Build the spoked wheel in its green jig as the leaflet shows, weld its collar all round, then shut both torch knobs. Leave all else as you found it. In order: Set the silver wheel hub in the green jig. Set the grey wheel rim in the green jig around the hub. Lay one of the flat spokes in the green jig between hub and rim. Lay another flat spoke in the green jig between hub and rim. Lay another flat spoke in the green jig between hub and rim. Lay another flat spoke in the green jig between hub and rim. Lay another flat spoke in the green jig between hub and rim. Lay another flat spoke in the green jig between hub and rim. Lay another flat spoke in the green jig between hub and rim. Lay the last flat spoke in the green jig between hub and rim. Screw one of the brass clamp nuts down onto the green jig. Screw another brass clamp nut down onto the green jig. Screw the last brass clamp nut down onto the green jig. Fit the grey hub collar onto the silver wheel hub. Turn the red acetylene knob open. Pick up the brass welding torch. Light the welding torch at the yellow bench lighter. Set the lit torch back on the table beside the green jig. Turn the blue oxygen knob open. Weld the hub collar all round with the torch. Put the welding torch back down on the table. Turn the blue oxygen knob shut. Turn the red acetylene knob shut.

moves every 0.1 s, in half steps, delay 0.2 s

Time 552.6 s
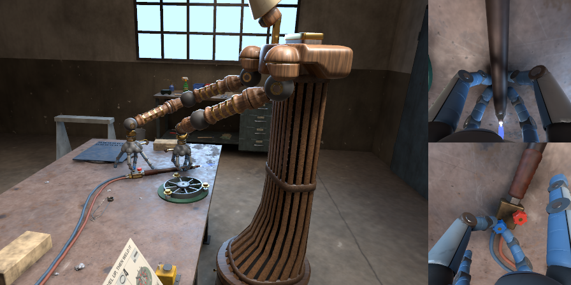C518 R374693695500600500494500400020t500480678i624500674m500519677r384500677e461588743 L450704722501600501409501541035t500530677i524494676m505475676r473505675e485596630

Rt500505497i503500498m501492496 Lt503476486
Rt500501499i497500502m500498499 Lt503476486
Rt500499500i495500503m500501500 Lt503476486
Rt500499500m500501500 Lt503476486
Rt500498500m500502500 Lt503476486
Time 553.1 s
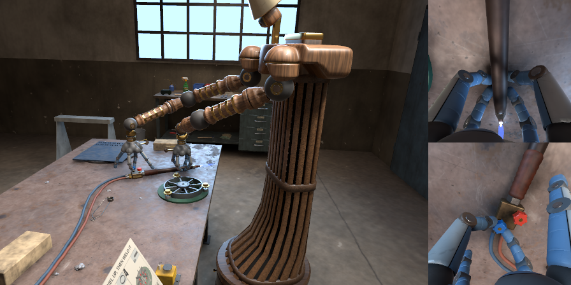C518 R374693695500600500493500400021t500480678i627500672m500520678r384500677e461588743 L450704722501600501409501541035t500530677i524494676m505475676r473505675e485596630

Rt500497500m500502500 Lt503476486
Rt500493500i509500494m500507500r487500494 Lt503476486
Rt500494501i512500492m500507501r480500489 Lt503476486
Rt500495501i512500492r480500488 Lt503476486
Ri512500491r485500489 Lt503476486
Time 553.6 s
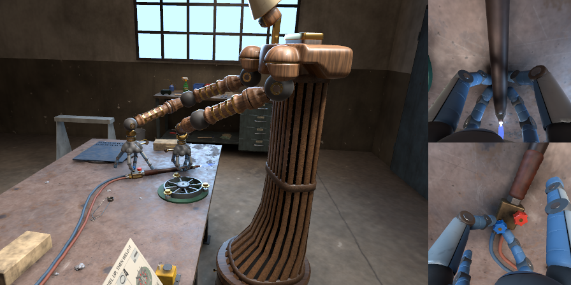C518 R374693696500600500493500400029t500475678i624500674m500524678r382500676e461588743 L450704722501600501409501541035t500530677i524494676m505475676r473505675e485596630

Ri509500492r488500491 Lt503476486
Rr491500493 Lt503476486
Ri505500496 Lt503476486
Ri504500496 Lt503476486
Ri504500497 Lt503476486
